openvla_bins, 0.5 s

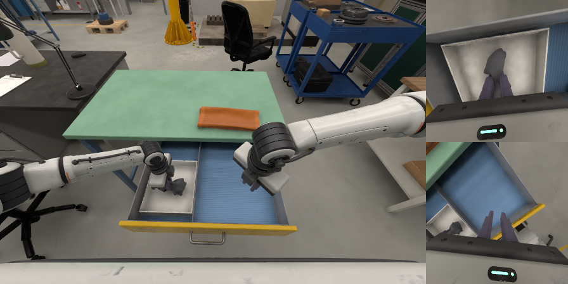R 119 133 497, 5 51 86, 66 63 -41, 22. L -193 195 691, 0 62 78, 2 -78 62, 14. Base. Head 0 52. Camera 700, 0 -62 -78

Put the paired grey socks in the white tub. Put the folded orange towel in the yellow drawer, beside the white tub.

171 90 136 137 94 69 119 128 135 136 129 129 129 107 128 128 128 128 128
